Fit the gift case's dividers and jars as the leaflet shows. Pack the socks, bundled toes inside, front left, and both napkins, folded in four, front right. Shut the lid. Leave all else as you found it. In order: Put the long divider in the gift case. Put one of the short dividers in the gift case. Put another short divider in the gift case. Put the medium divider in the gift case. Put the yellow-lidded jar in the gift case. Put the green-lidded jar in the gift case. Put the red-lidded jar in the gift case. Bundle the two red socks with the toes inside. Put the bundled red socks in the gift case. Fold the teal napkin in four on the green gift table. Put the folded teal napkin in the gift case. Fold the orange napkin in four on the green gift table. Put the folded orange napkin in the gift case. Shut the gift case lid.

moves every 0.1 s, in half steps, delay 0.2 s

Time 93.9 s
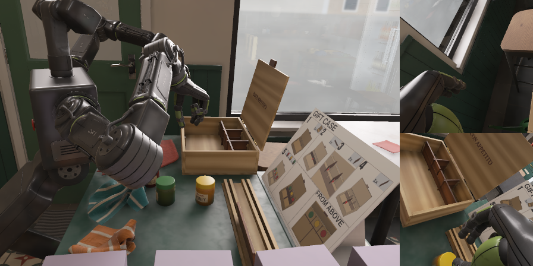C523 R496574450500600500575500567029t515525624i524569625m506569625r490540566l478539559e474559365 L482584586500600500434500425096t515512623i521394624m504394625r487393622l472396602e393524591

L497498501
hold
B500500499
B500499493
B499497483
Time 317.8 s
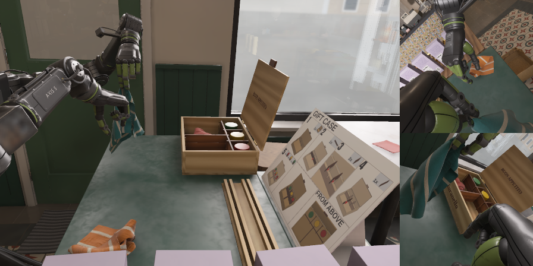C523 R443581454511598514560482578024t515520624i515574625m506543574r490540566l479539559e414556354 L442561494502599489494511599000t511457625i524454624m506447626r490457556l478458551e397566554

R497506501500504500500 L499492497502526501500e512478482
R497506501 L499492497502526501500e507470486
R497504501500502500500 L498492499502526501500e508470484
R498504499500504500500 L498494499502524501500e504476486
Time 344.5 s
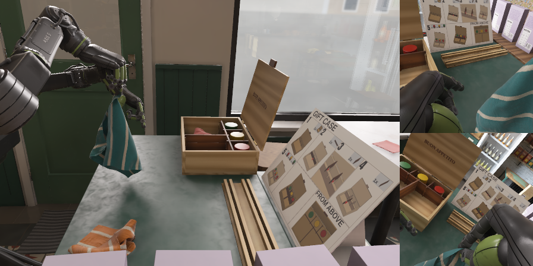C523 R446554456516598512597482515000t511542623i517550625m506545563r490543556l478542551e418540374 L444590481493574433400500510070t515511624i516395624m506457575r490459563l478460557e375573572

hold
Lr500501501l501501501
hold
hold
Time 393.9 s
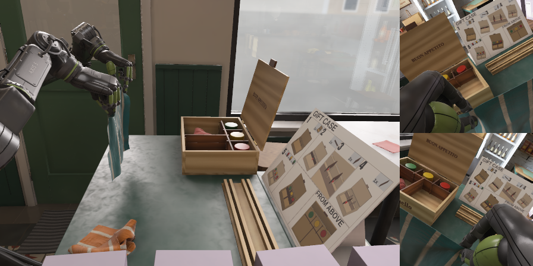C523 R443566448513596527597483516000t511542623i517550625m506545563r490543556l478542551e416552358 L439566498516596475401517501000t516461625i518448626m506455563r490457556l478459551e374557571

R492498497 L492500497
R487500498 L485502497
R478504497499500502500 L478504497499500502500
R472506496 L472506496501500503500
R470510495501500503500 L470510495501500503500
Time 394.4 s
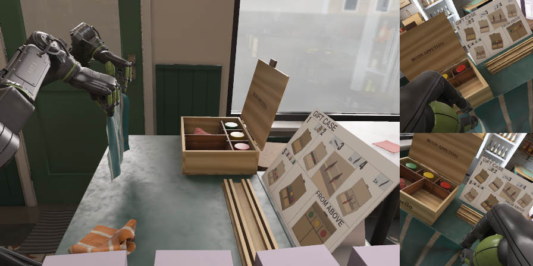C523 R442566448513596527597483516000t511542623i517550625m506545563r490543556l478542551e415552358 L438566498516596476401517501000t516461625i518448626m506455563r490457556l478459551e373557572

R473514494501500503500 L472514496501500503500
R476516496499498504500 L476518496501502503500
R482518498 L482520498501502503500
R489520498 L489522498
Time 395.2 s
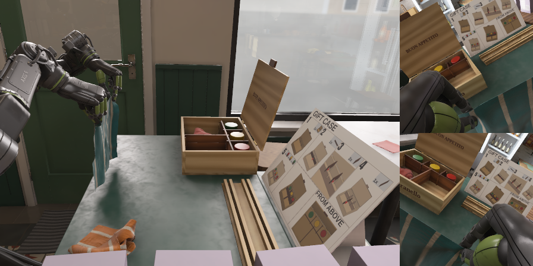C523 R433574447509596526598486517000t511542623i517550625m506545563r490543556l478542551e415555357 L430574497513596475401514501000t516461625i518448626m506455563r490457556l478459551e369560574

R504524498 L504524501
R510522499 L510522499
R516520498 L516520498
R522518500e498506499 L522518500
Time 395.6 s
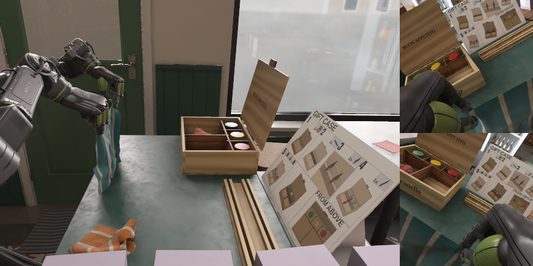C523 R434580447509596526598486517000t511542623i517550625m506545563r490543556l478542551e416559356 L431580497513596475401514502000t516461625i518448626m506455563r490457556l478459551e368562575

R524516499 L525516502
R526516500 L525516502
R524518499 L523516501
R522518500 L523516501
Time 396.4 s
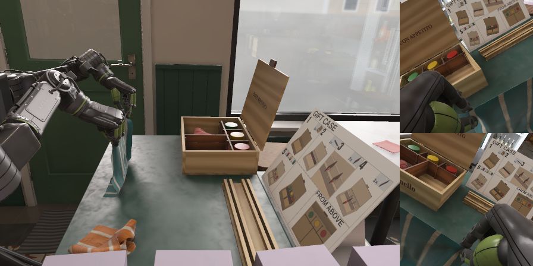C523 R445589447509596526598486517000t511542623i517550625m506545563r490543556l478542551e416565355 L441589498513596475401514502000t516461625i518448626m506455563r490457556l478459551e371566574

R519516500 L519516500e508502495
R520518499 L522516500e507500497
R522518500 L522516500
R522518500 L521516501
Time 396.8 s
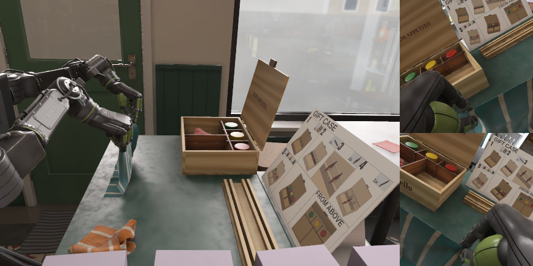C523 R450593448509596526598486517000t511542623i517550625m506545563r490543556l478542551e416567355 L446593498513596475401514502000t516461625i518448626m506455563r490457556l478459551e373568573

R522516500 L521516501
R520516499 L522518500
R520516499 L522518500
R521518501 L521516501
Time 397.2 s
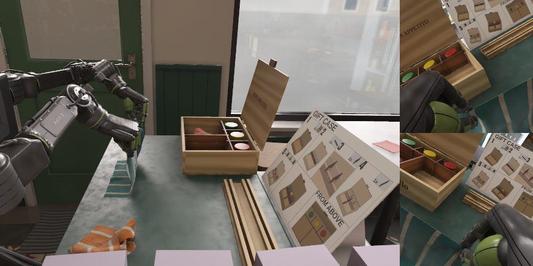C523 R455598448509596526598486517000t511542623i517550625m506545563r490543556l478542551e417570356 L451598499513596475401514502000t516461625i518448626m506455563r490457556l478459551e375569572

R522518500 L519518500
R520518499 L519518500
R520518499 L519516500
R519516500 L521516501
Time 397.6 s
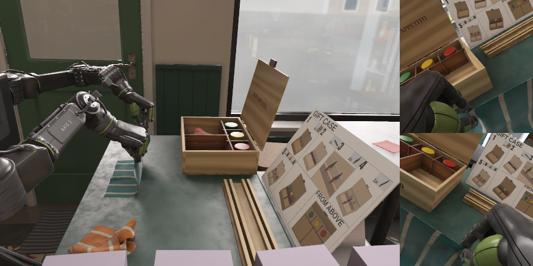C523 R460602449509596526598486517000t511542623i517550625m506545563r490543556l478542551e417573357 L456602499513596475401514502000t516461625i518448626m506455563r490457556l478459551e378571571

R516514501e503500507 L517514499
R510510499 L512508500
R506504499 L506504499
L501500498
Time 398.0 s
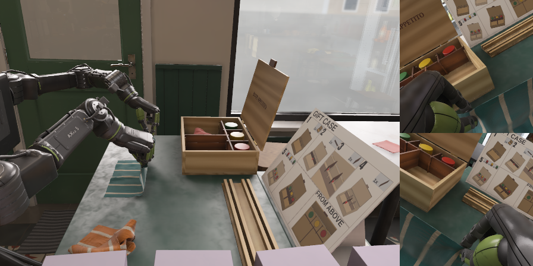C523 R465606449509596526598486517000t511542623i517550625m506545563r490543556l478542551e417575357 L461606499513596475401514502000t516461625i518448626m506455563r490457556l478459551e380573569

hold
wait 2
R494498498 L496500499
R489500498 L489502498
R483502496499498497500 L482504498501502498500
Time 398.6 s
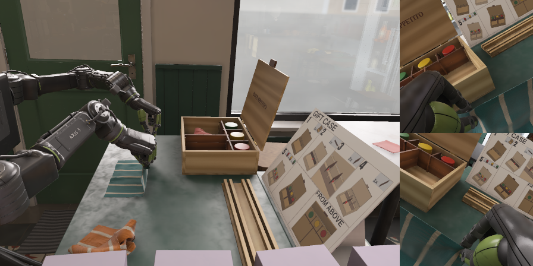C523 R466607449509596526598486517000t511542623i517550625m506545563r490543556l478542551e417575358 L462607499513596475401514502000t516461625i518448626m506455563r490457556l478459551e380573569

R476504496499496497500 L478504497501504498500
R474508495501496498500 L473508497499504497500
R472510496501496498500 L471510498499506497500
R471510498499494497500 L471512498499506497500
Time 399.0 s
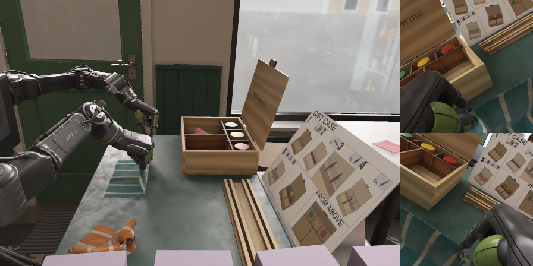C523 R462608449510596526597485518000t511542623i517550625m506545563r490543556l478542551e417576356 L459608499513596475401514503000t516461625i518448626m506455563r490457556l478459551e378574570

R472510496499494497500 L472512496499504497500
R472512496501496498500 L472512496499504497500
R472514496501496498500 L471514498501506498500
R472516496501494498500 L473514497501506498500
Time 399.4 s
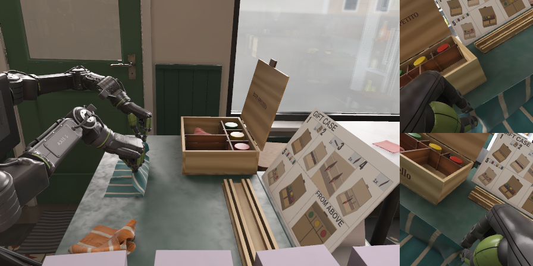C523 R457610449511596527596483522000t510542623i517550625m506545563r490543556l478542551e415578354 L453611499515595474402517506000t516461625i518448626m506455563r490457556l478459551e373575573

R472516496502494497500 L473514497499504497500
R473516497502496497500 L473516497499504497500
R473516497501496498500 L473516497499506497500
R473518497499494497500 L475518498499506497500
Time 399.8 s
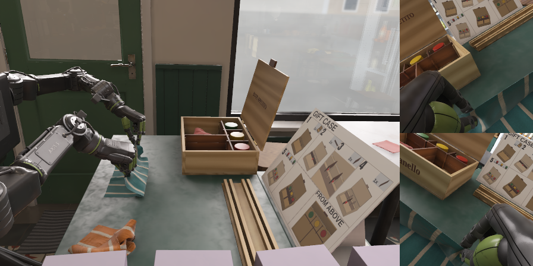C523 R451614448511595528595481525000t510542623i517550625m506545563r490543556l478542551e413581351 L447615498515595474402518510000t516461625i518448626m506455563r490457556l478459551e369577575

R476518496499494497500 L475518498499504497500
R476518496501496498500e492506490 L475518498499504497500
R476520496501496498500 L476518496499506497500
R476520496502494497500 L478520497501506498500
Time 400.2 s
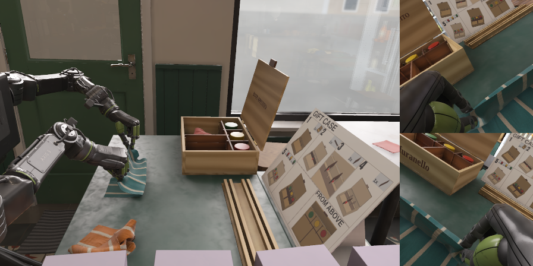C523 R446618448512595529594479528000t510542623i517549625m506545563r490543556l478542551e411584349 L442618498516595473403520514000t516461625i518448626m506455563r490457556l478459551e364578576

R476520496502494497500 L478522497501506498500
R479520496501494498500 L478522497499506497500
R481522497501494498500 L479522499498506496500
R481520497501494496500 L482520498499506497500
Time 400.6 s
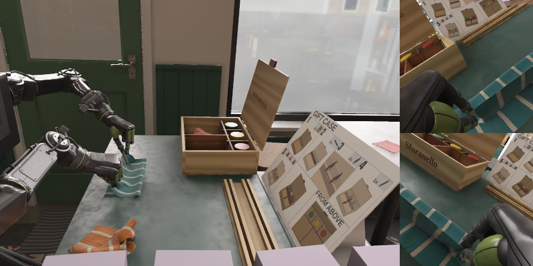C523 R441623447513594531592477532000t510542623i517549625m506545563r490543556l478542551e409587347 L437624497517594472404522518000t516461625i518448626m506455563r490457556l478459551e360579578

R483518496501494496500 L484518499499506497500
R488514497501496498500 L488512500499504497500
R492508497 L491508499
R497502498500498500500
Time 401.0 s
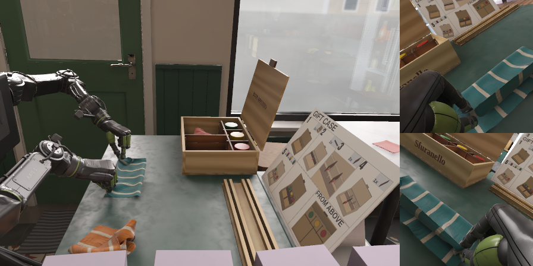C523 R437628447514594532590474536000t510542623i517549625m506545563r490543556l478542551e406590345 L433629497518594470406525522000t516461625i518448626m506455563r490457556l478459551e356580579

R498500499
hold
L500498500
hold
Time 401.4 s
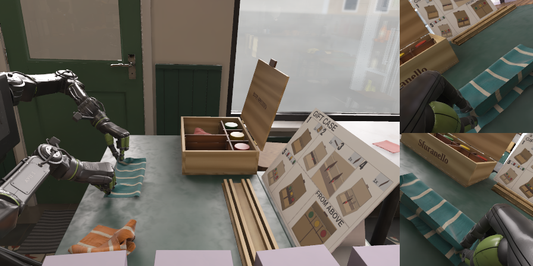C523 R436629447514594532589474537000t510542623i517549625m506545563r490543556l478542551e406591344 L432630497518594470406525523000t516461625i518448626m506455563r490457556l478459551e356580579

hold
R500500500 L498502499
R500504500 L498506499
R498506499 L500506500
R498506499 L501504498
L499502497
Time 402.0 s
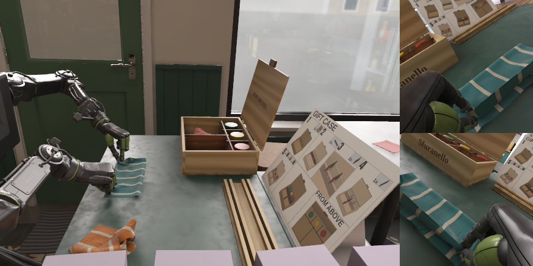C523 R436630447513594532589474537000t510542623i517549625m506545563r490543556l478542551e406591344 L432631497518594470406525522000t516461625i518448626m506455563r490457556l478459551e356581579

L498500499
hold
hold
Rt507513495i503484493m500500501r500500501l500500501 Lt501482493i502516493m500500501r499500501
Rt506503498i501496497m500499505r500499502 Lt500493497i500505497m500501505r499500503l501502502
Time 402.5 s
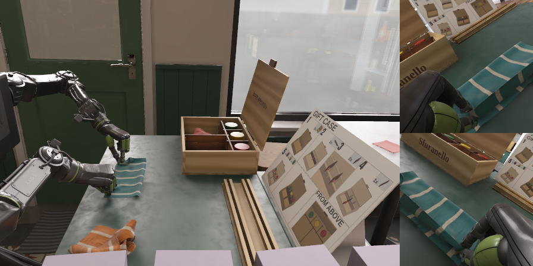C523 R436631447513594532589474537000t510542623i517549625m506545563r490543556l478542551e406592345 L432632497518594470406525522000t516461625i518448626m506455563r490457556l478459551e356581578

Rt505492500i499509500m500500506r500498505l501499504 Lt499504499i498493499m500499507r500502508l501502506
Rt505489501i498514500m500499508r500498508l501498505 Lt498509500i496489500m500501509r500501506l500501505
Rt506489502i498515501m500500507 Lt499510500i496489500m500501507r500501503l500501503
Rt502494501i499508501m500499504r500499505 Lt500506500i498494500m500500502r500500502l500500502
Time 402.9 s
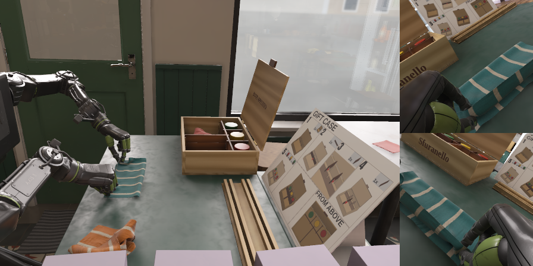C523 R436631447513594532589474537000t513538623i517554624m506544568r490541560l478541554e406592344 L432632497518594470406525522000t515462624i517445625m506455569r490459562l479461555e356581578

Rt500498500m500500502r500500502l500500502 Lm500500501r500500502
Ri500499500r500500501 Lr500500502l501500502
R500500500499498502500l500500502 L498498499502504501500
R500498500495494504500 L498498499505508503500t500499500r500501501e507488500
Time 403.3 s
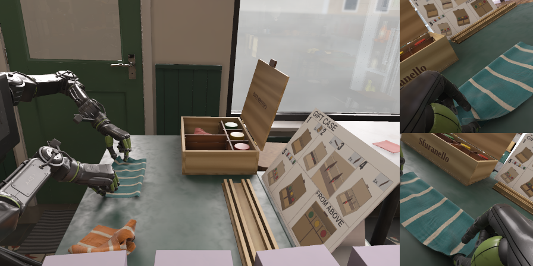C523 R436631447513594532589474537009t515530624i515564625m506544574r490540566l479540557e406592344 L432632497518594470406525523009t515470624i515437625m506456574r490459564l478461558e356581578

R498498499494492506500 L498498499507508507500t501494499i501504499m500500499r500501500
R495498497492490509500l500499501 L497498498508510510500t501489497i502509497m500500497r500500497l500500498
R492498497491490511500 L492498497507510512500t501488497i502511497l501500497
R491498496491490511500 L488496500507510512500t499505502i499496502m500500501r500500501l500500501
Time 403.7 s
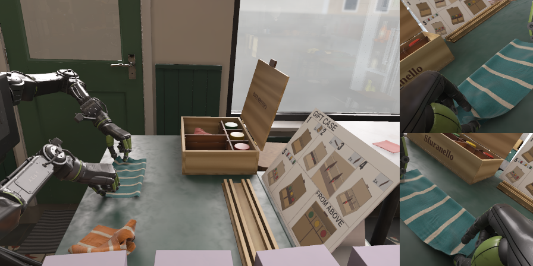C523 R436631447509595529588479542008t515530624i516563625m506544574r490540566l478540559e406590345 L432632497513595473406521528004t516467624i516439624m506456574r490460565l479461559e357579578

R487500494491490511500 L484498502508510513500t499510503r500500502l500500502
R484498492490490508500e506476502 L483500504510510511500i498492502r500500502
R481496492490490508500e506478499 L482498502508510510500i499497500m500500501r500500501l500500501
R481496492493490507500e503480499 L482496502506510509500t500501500
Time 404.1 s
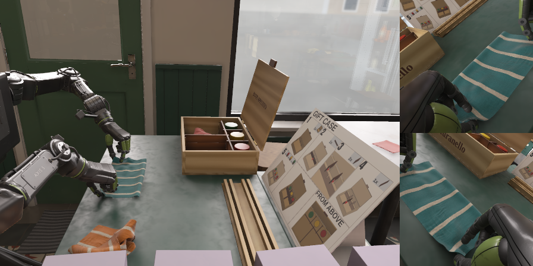C523 R434631446500597523586489549008t515530624i516563625m506544574r490540566l478539560e408586345 L430632498503597477407511536004t515467624i516439625m506456573r490460565l479461559e359578578

R483498494493490507500 L482496502507510507500
R484496492491490506500 L482496502508510505500
R487492491493490503500 L483492504507510504500
R487486491496490499500 L488484504504510501500
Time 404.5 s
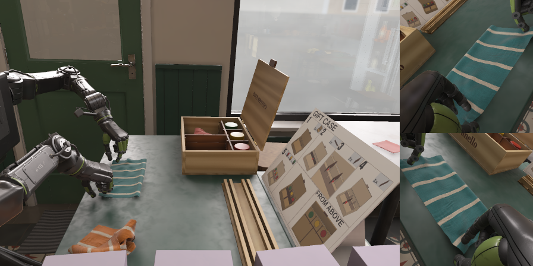C523 R429631444492598515582498557009t515530624i516563625m506544574r490540566l478539560e409581345 L425632499495599484410502544008t515470625i515437625m506456574r490460566l478461559e360576578

R492476490497490498500 L493476507503508499500
R499468487497490498500 L495468511503508499500
R504460486497492498500 L501460513504510498500
R509456487498492499500 L507456512504510498500
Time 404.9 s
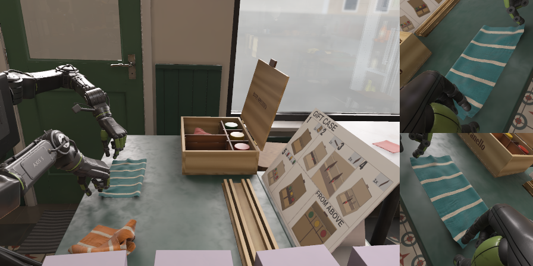C523 R428628442491599511577500563009t515530624i516563625m506544574r490540566l478539560e409578344 L423628501493599487414500550008t515470625i515437625m506456574r490460566l478461559e358575579

R513456487499490497500 L512454510504508498500
R517458489498490496500 L513458509504508498500
R516464494497492498500 L514466507503510499500
R515474495497492498500 L513474506501510498500
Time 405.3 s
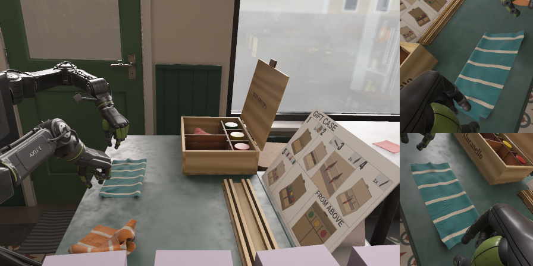C523 R430619439493599509573499569009t515530624i516563625m506544574r490540566l478539560e407572341 L425619504494599491417500556008t515470625i515437625m506456574r490460566l478461559e357572579

R509484497498494499500 L508482503501506498500
R501492498500496500500 L503492499
hold
hold
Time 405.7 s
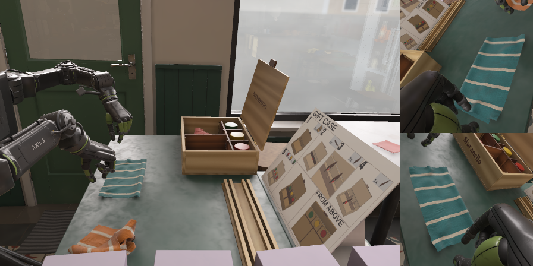C523 R433614439493600506569500572009t515530624i516563625m506544574r490540566l478539560e407569341 L428615505494600492421500561008t515470625i515437625m506456574r490460566l478461559e359571578

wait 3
Lt500504501i500494502m500500503r500500501
Lt499517502i499482502m499498519r500502514l501502505
Lt500529501i501472501m497477541r498490539l501499526
Lt501532498i504469498m496445544r497456552l497476545
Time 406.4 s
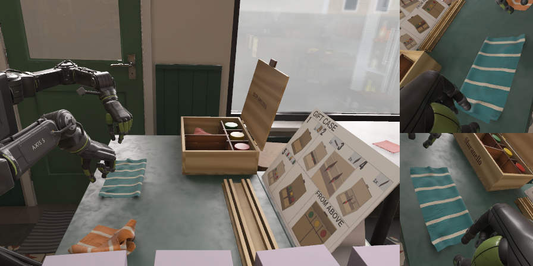C523 R433614439493600506569500573009t515530624i516563625m506544574r490540566l478539560e407569341 L428615505494600492421500561013t515472625i515433627m506457577r490460567l479461560e359571578

Lt501523498i504480498m498449528r497439538l492441537
Lt500515497i505489498m501468507r500452514l493439514
Li503494498m501485499r501473500l496465497
Lm501491499r500488498l500488495
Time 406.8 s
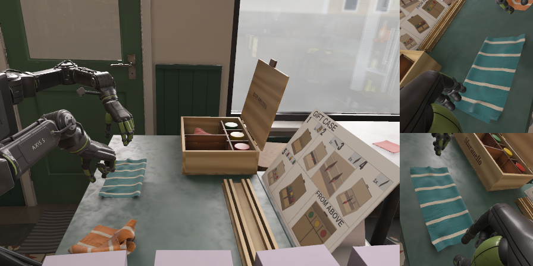C523 R433614439493600506569500573009t515530624i516563625m506544574r490540566l478539560e407569341 L428615505494600492421500561091t515508624i519399625m503405626r487411624l473421610e359571578

Ll500495497
R499498497 L498496499501502498500t500496501i500503500m500506500r500503499l500501500
R500498493 L501498491501506498500m500506500l500502501
R500496486 L506498483501510498500t500493501m500506500r500505500
